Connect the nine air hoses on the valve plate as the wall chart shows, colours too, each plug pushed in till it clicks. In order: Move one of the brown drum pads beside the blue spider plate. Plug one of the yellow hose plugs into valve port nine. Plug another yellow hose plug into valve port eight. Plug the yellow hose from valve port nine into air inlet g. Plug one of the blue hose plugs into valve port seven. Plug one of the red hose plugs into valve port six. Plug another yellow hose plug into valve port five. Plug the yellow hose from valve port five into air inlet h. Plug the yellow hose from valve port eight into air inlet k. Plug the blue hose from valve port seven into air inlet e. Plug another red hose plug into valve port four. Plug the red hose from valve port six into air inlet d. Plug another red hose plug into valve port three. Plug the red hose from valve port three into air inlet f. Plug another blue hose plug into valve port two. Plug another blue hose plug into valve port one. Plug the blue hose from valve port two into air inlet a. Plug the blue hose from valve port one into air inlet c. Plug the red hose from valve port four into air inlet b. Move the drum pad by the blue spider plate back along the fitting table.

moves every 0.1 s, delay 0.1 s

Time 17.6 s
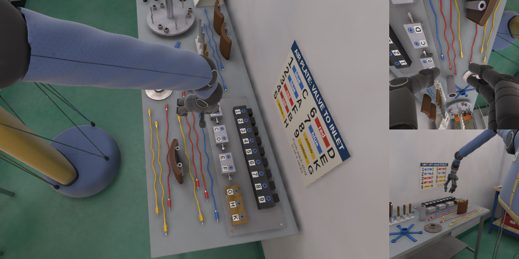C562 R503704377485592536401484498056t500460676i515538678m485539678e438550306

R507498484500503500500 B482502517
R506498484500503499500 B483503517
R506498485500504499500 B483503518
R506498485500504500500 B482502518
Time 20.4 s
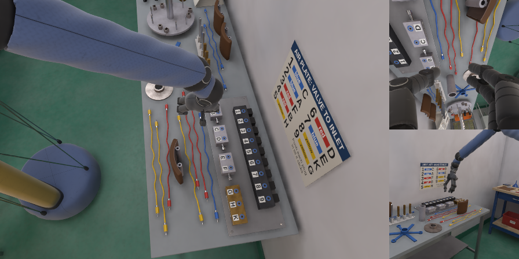C562 R503704378485592536401484498056t500460676i515538678m485539678e430549318

R504498488500503500500 B486502514
R505499488 B486502513
R505498488500502500500 B487502514
R505498487500503500500 B487502514
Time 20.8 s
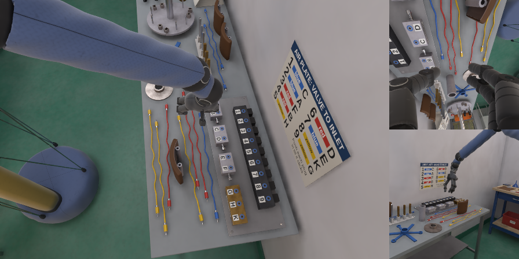C562 R503704378484592536401484497056t500460676i515538678m485539678e429549319

R505499488500503499500 B487502513
R504498488500503499500 B487501513
R504498488500503500500 B487501512
R505498489500502500500 B488502512
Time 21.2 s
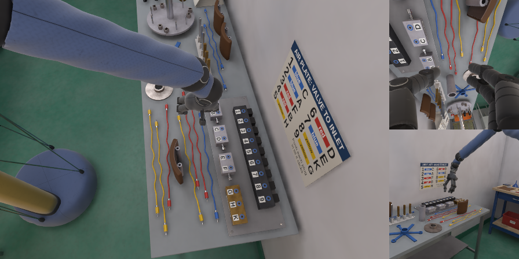C562 R503704379485592536401484498056t500460676i515538678m485539678e428549319

R504498489500502500500 B488502512
R503498490500502500500 B489501511
R504498490500502500500 B489501511
R504499490500503500500 B489502511
